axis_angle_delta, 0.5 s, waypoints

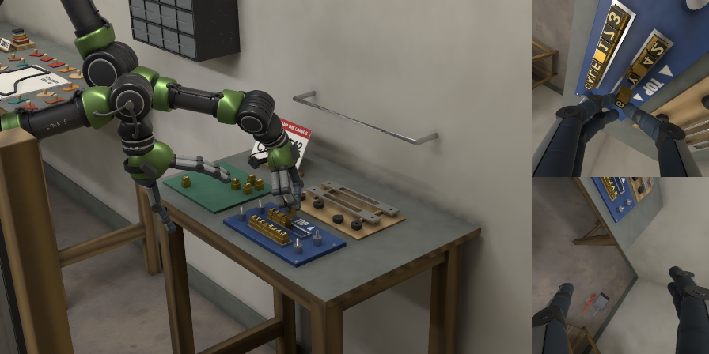R 361 -231 229, 67 -2 -74, 74 -2 67, 126, tips 0 -75 146, 12 74 147, -12 74 147. L 586 32 71, 15 -37 -92, 57 79 -23, 6, tips 0 12 145, 12 -14 147, -12 -9 145. Base. Camera 349 -1615 888, 10 91 -41, 99 -13 -4

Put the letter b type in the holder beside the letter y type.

right index: 0.0 0.0 0.0; middle: 0.0 0.0 0.0
left position: -0.1 0.0 -0.5; rotation: 0.28 0.66 -0.69 1.4; gripper: 0.0; thumb: 0.0 -0.4 -0.1; index: 0.0 0.6 -0.2; middle: 0.0 0.0 0.0
base: 0.0 0.0 0.0
